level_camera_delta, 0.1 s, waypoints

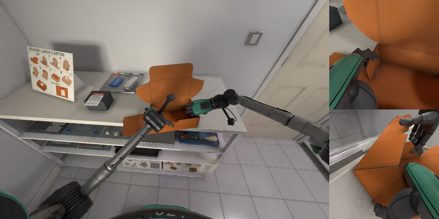R 163 496 464, -14 85 50, -97 -3 -23, 24, tips 15 27 124, 21 66 125, 4 66 125, -13 67 121, -27 69 109. L -15 467 414, 42 83 36, 70 -5 -72, 96, tips 14 33 110, 21 -123 113, 4 -128 112, -12 -124 110, -29 -120 90. Base. Head 3 43. Camera 1426, 0 70 71, 100 0 0

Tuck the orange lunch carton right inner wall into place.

R500497489493503495499t500499499i500498499m500500500r500499500l500500500 L501504500497500497500t501500500i485481481m508536508r500500501l500500500 B500500500 E497498
